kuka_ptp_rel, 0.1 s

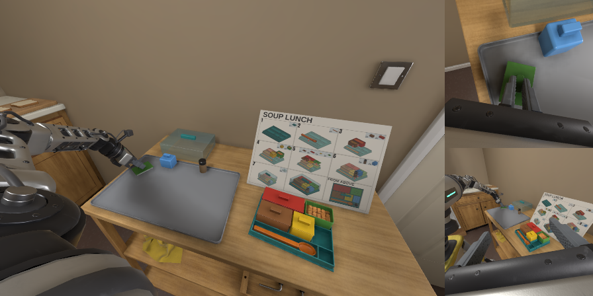R joints -4 46 44 123 -47 87 -52, 302 -267 1147, 26 95 -15, 95 -22 21, 110. L joints 49 91 -89 58 -30 41 -71, 343 683 830, 51 -6 -86, -13 -99 0, 13. Torso joints 412. Base. Head 37 34. Camera 111 53 1304, 66 50 -56, 60 -80 0

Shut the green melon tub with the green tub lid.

L: PTP_REL {A1 0.50, A2 1.17, A3 1.14, A4 1.32, A5 -2.23, A6 0.64, A7 1.90}
L: GRIP(0.0)
